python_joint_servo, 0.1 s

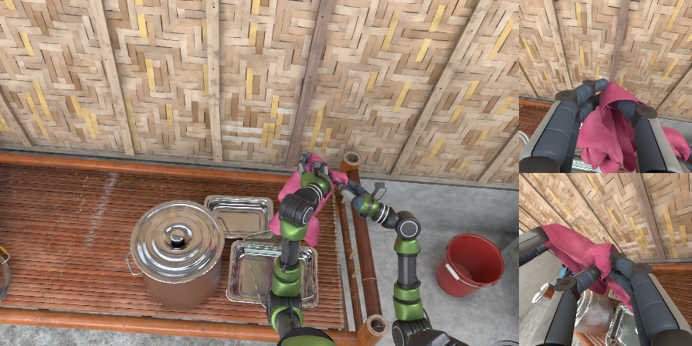R joints -13 29 108 74 -62 78, 687 71 608, 78 60 -18, 46 -74 -49, 0, tips 0 -2 144, 12 2 147, -12 3 148. L joints 2 37 122 37 -83 86, 719 182 678, 97 8 -22, 9 -100 0, 0, tips 0 5 146, 12 -5 147, -12 -3 148. Torso joints 438. Camera -176 384 1783, 60 -3 -80, 4 -100 7
right.servo_j([-0.221, 0.502, 1.891, 1.297, -1.079, 1.360])
right.gripper.move(0.000)
right.move_thumb(0.000, -0.002, 0.144)
right.move_index(0.012, 0.002, 0.147)
right.move_middle(-0.012, 0.003, 0.148)
left.servo_j([0.030, 0.646, 2.134, 0.648, -1.451, 1.500])
left.gripper.move(0.000)
left.move_thumb(0.000, 0.005, 0.146)
left.move_index(0.012, -0.005, 0.147)
left.move_middle(-0.012, -0.003, 0.148)
torso.move(0.438)

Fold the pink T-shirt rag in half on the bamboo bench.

right.move_thumb(0.000, 0.024, 0.127)
right.move_index(0.012, -0.022, 0.132)
right.move_middle(-0.012, -0.021, 0.133)
left.move_thumb(0.000, -0.025, 0.126)
left.move_index(0.012, 0.020, 0.134)
left.move_middle(-0.012, 0.022, 0.133)
